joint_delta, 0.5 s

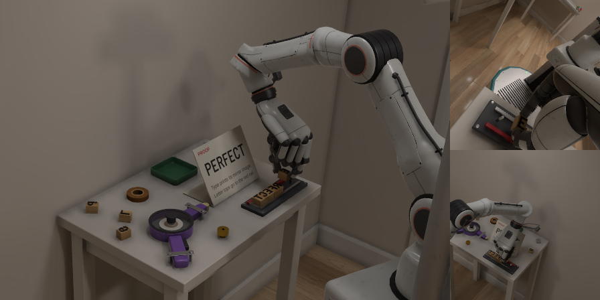R joints -7 39 77 -50 122 123, 585 15 65, 1 4 -100, -92 -38 -3, 11, tips 21 44 176, 22 88 178, 9 64 89, -15 61 79, -31 60 72. Torso joints 418. Camera -776 1040 993, 76 -47 -46, -50 -87 6

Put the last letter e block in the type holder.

R506507499521492514489t500509498i501492497m500499500r500501500l501499500
